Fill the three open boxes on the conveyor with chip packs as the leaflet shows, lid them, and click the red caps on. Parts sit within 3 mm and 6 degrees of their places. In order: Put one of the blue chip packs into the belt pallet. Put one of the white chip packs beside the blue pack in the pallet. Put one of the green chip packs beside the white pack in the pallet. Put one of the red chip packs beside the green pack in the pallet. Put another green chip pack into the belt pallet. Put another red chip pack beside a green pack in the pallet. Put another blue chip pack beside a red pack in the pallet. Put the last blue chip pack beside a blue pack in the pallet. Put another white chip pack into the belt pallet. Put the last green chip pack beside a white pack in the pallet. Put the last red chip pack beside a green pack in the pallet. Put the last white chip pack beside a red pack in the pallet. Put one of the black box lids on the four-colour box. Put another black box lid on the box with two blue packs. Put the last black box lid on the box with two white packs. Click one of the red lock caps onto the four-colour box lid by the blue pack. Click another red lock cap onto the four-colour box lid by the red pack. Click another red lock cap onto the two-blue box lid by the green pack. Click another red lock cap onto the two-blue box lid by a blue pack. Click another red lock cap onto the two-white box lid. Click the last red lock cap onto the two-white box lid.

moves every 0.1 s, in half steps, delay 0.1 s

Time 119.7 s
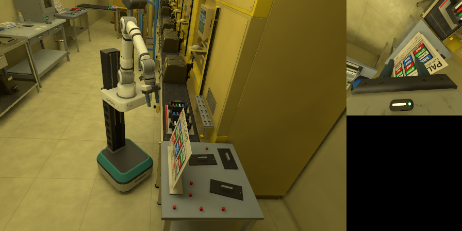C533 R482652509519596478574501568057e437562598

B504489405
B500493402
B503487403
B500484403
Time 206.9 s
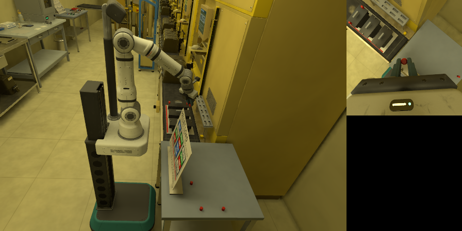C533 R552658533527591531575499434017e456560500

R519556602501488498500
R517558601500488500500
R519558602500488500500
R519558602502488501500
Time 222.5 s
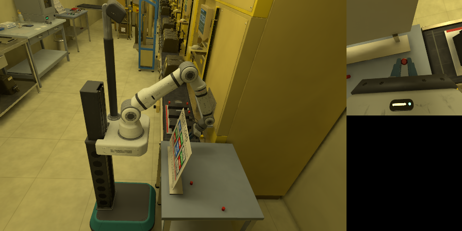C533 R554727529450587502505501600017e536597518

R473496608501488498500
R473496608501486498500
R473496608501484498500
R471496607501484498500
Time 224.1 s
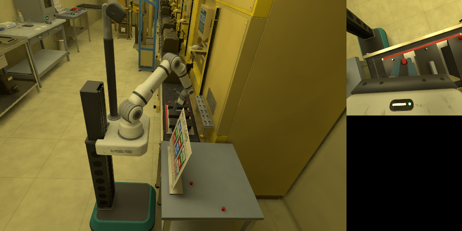C533 R530722620458590509523501597017e513603564

R476506600501536496500
R479520586501530498500
R488542558501522498500
R494560532501512498500
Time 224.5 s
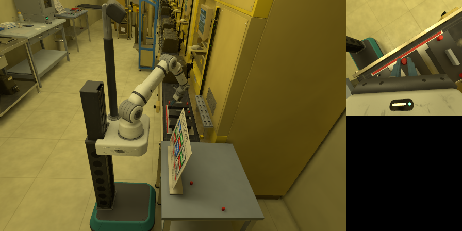C533 R525726637463591517543501590017e509609572

R500560511
R501546503500502500500
R501524498
hold
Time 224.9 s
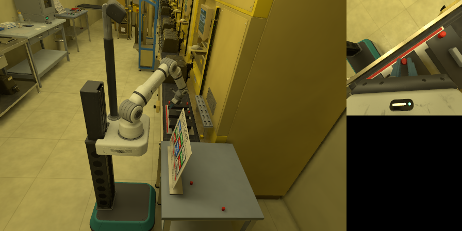C533 R525736639463591518545501589017e510615575

hold
R500500500
hold
R500502500
R500506500
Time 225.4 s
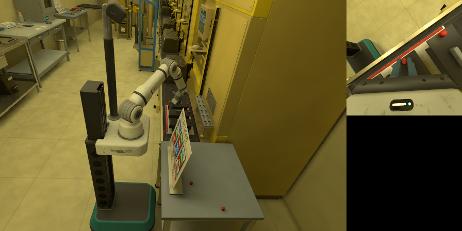C533 R525736639463591518545501589017e511615575

R500510500503500499500
R500512500
R498512499
R498512499
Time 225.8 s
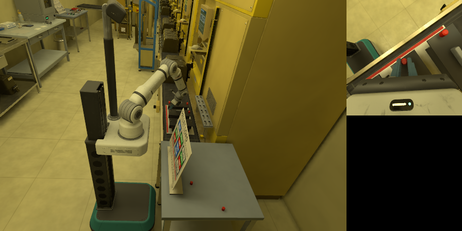C533 R525738639464591519545499589017e511616575

R500512500
R500512500
R500512500
R500512500
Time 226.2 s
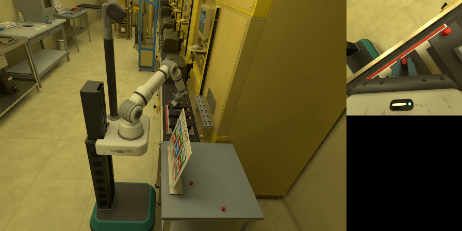C533 R525741639463591519545500589017e511618576

R501512503
R501512503
R502512501
R502512501
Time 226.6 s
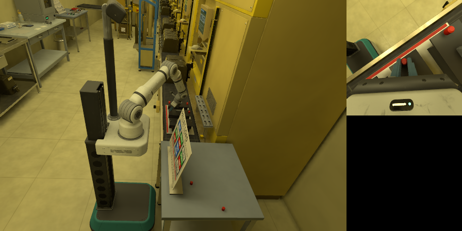C533 R525743639463591519545500590017e512620577

R502516501
R501500503500500500500
hold
hold
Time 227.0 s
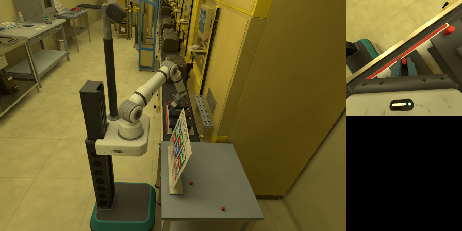C533 R525743639463591519544500590017e512620577

hold
hold
hold
R500500500
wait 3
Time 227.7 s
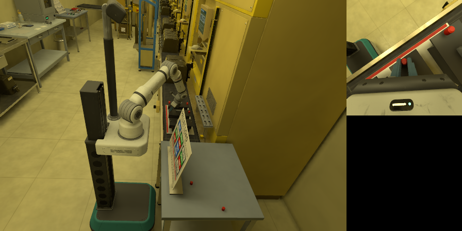C533 R525743639463591519544499590017e512620577

R500500500500500500522
hold
hold
hold
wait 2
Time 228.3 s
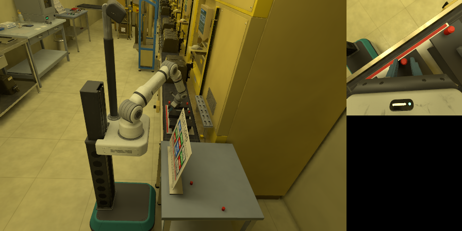C533 R525743639463591519545499590039e512620577

hold
hold
R500480500
R502458501498500499500
R504434491
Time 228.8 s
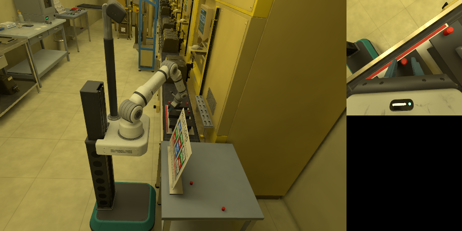C533 R525739639463591519545499590039e511617576

R507424477501496498500
R517434451501490498500
R525456424498486499500
R533480403498482499500
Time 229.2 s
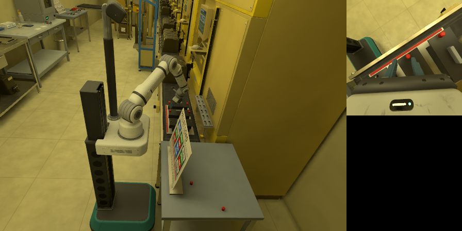C533 R528726629464592517539499592039e511606568

R534494395499480497500
R536500392499480497500
R536502392497480497500
R536502390497480497500
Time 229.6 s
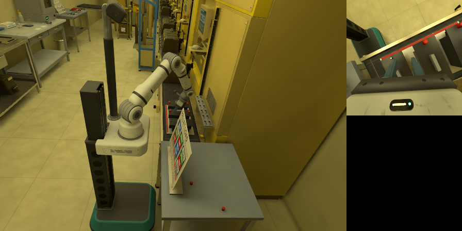C533 R535726608464592511526499596039e516600558

R536502390499478497500
R538502390499478497500
R537502392499478497500
R537502392499476497500
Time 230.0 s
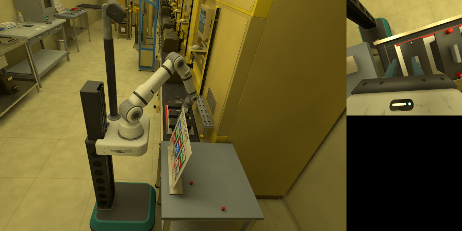C533 R543726585464593505511499599039e521596548

R536500390499476497500
R536502390498476499500
R538502390498474499500
R537502392499472497500
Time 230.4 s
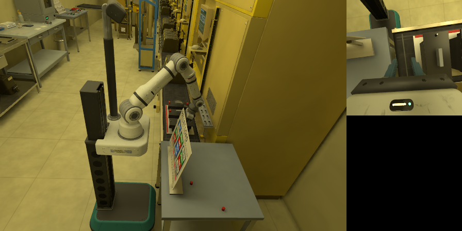C533 R551727563464593499494499600039e526595538

R538502390499472497500
R538502390499472497500
R538502390498472499500
R537502392498472499500
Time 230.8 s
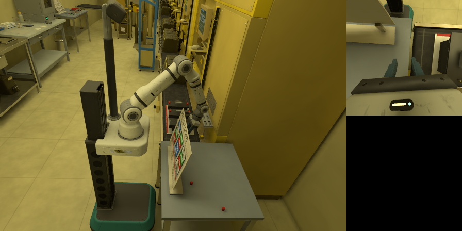C533 R559727540466594492474499597039e531594527

R540502391499472497500
R540504391499472497500
R540504391499474497500
R540502391500474500500
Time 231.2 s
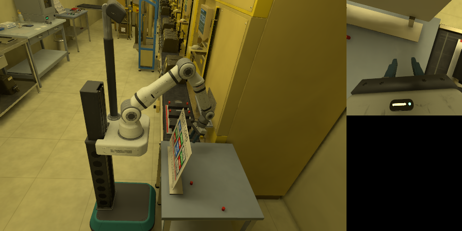C533 R567728518470594486457500590039e535594516

R540502391501472498500
R540502391499472497500
R540502391499472497500
R540502391499472497500
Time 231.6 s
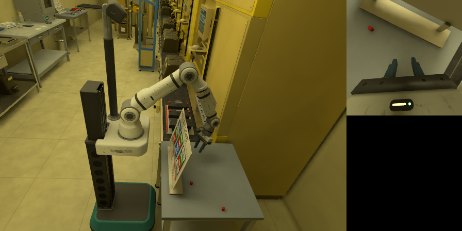C533 R575728495474594481440500580039e537596504

R540504391501474498500
R539502393501476498500
R541502394501476498500
R539502393501478496500
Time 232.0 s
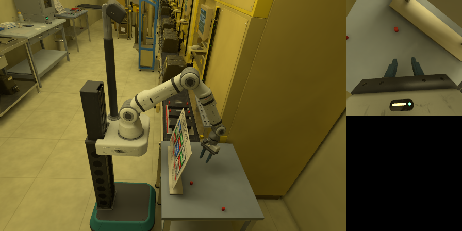C533 R583728473478595477427499568039e539599492

R539502393501482496500
R539502393502484494500
R539502393504486495500
R539502393504486495500
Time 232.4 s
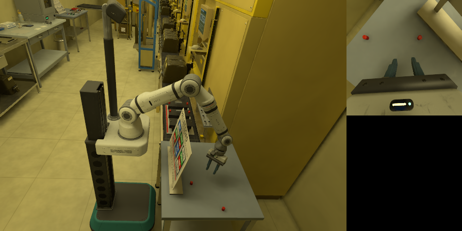C533 R591729451483596477419500559039e540603480

R539502395504488495500
R539500395504488495500
R539502395504488495500
R535506398506488496500
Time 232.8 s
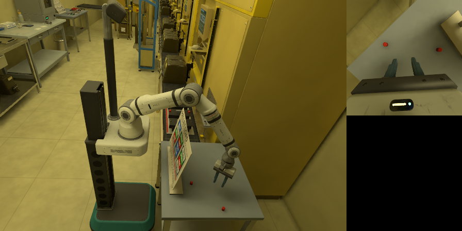C533 R599729429488597479414500551039e541611468

R534516406505488498500
R526536428503490497500
R518556453
R509556478
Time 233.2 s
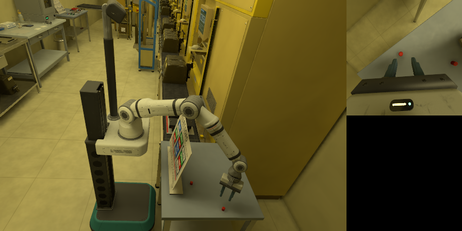C533 R604736414490598482411500546039e543623458

R503542493
R500522500
hold
hold
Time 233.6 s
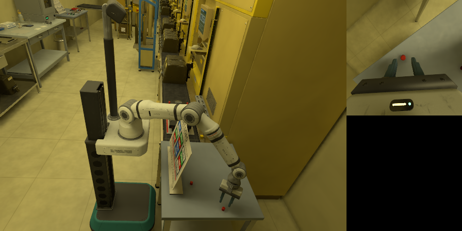C533 R605742413491598481411500546039e545627457

hold
R503514499500498500500
R503528497
R504544495
R504548495
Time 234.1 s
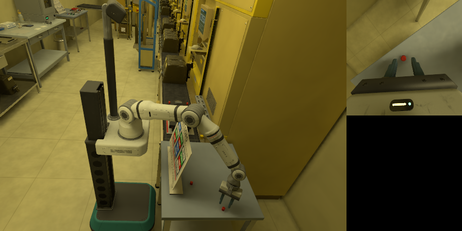C533 R605745413491598481411500545039e545630457

R501544498
R501530498
R500514500
hold
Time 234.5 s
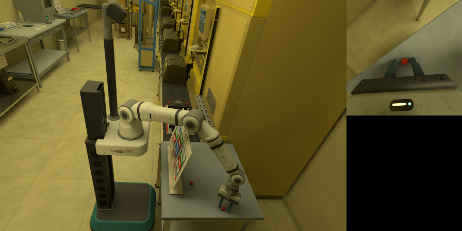C533 R606754412491598481411500545039e547637456

R500500500501498498500
R500500500501498498470
R500500500500500500500
hold
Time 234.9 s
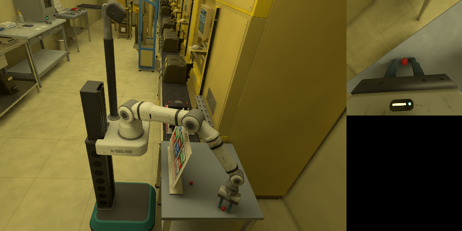C533 R606754412492598481410501544038e547637456

hold
hold
hold
hold
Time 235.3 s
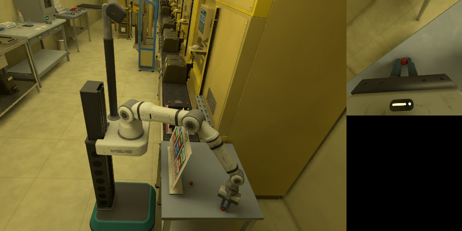C533 R606754412491598481411500545017e547637456

hold
R498480499
R499458502
R498432510
R495422524
R491428550500502500500
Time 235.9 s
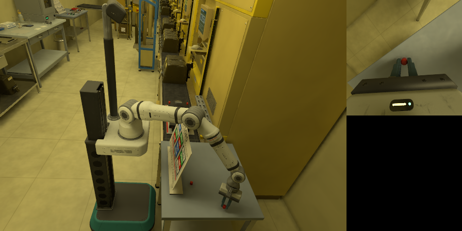C533 R606744413492598481410501545017e545627458

R485448578
R481470598
R480484606502504501500
R481490609
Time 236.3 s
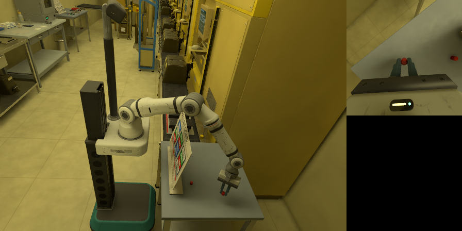C533 R602735430492598481411501545017e543614468

R481490609500504500500
R481490611
R479492610501502503500
R479492610501504503500
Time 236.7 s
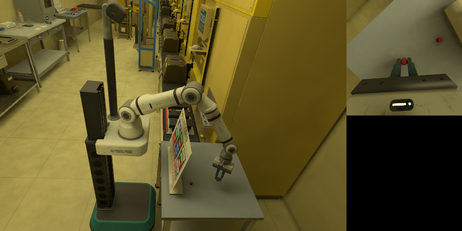C533 R599733452491598481412501548017e543606481

R481490609
R481490611500504500500
R481490611
R481492609
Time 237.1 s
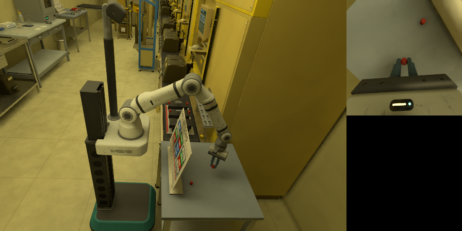C533 R594731475490598481413501550017e541601494

R481490609502502501500
R480490608502504501500
R481490609
R481492611500504500500
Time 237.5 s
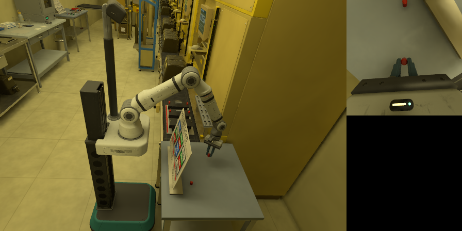C533 R590729497490598482414500552017e539598507

R481492611
R481490609500504500500
R481490609
R481490609502502501500
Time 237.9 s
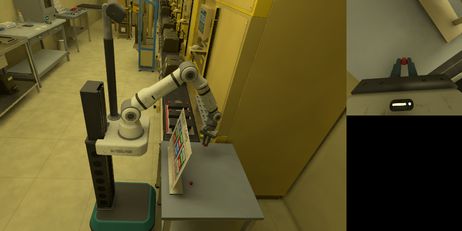C533 R586727520489598482416501554017e536597520

R481492609502502501500
R481492609502504501500
R481492611500504500500
R481490611
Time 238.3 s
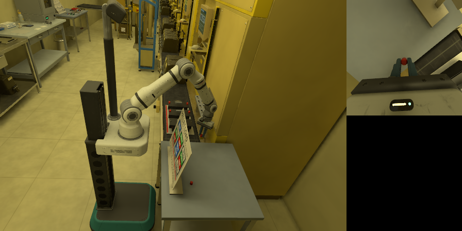C533 R582726543489598483417500555017e532598532

R481490611500502500500
R481492609502504501500
R481492609
R481492609500504500500
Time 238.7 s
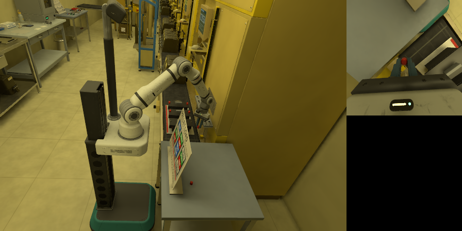C533 R578724566488598483418500557017e529601544

R481490609
R481490609501504498500
R481494609
R483506599502502501500
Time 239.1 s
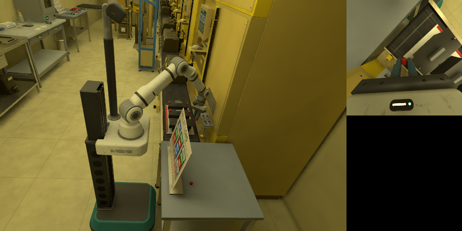C533 R574722588489598483419501559017e525606555

R485522582502502501500
R492544555
R495560528
R498558510
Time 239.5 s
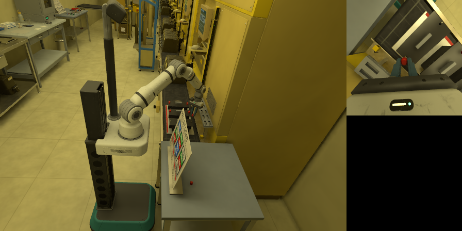C533 R572728603488598483420501560017e525615563

R499544502
R500522500
R500508500
hold
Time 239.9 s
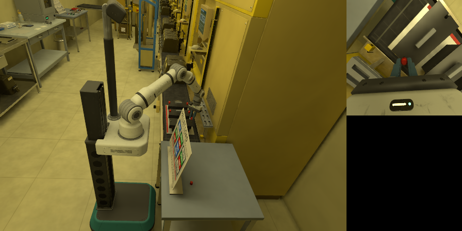C533 R571736604488598484420500560017e527619564

hold
hold
R500504500
R500508500
R500512500
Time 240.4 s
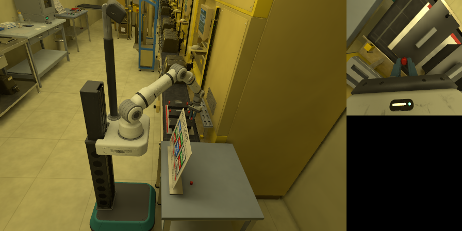C533 R572736604488598484420500560017e527619564

R500512500
R500512500
R500510500
R500510500
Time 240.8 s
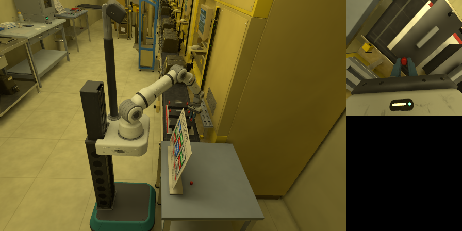C533 R572739604488598484420500560017e527622565

R498512499
R498512499
R500512500
R500512500
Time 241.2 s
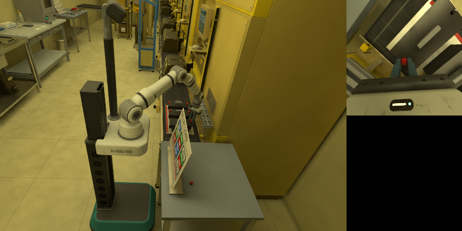C533 R572741604488598483420501560017e528623565

R500514500
R499514502
R499512502
R499512502
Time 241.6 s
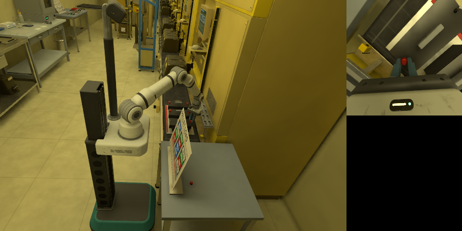C533 R572743604488598483420501560017e528625565

R499518502
R502502501500500500500
R501500503
hold
